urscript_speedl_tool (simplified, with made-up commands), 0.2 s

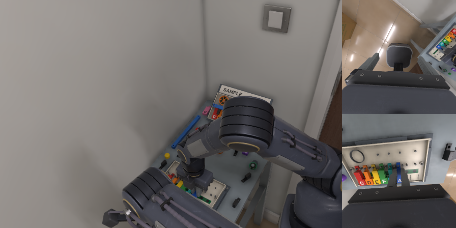R -17 875 549, 0 100 0, 82 0 -57, 10. L -86 637 260, 0 100 0, 14 0 99, 110. Base. Camera 901, -8 68 73, 99 12 0

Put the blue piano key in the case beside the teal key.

right: speedl(in_tool([0.000, 0.000, 0.000, 0.00, 0.00, 0.00]), a=5)
right: rq_move(197)
left: speedl(in_tool([0.000, 0.000, 0.000, 0.00, 0.00, 0.00]), a=5)
left: rq_move(0)
set_base([0.000, 0.000, 0.00])
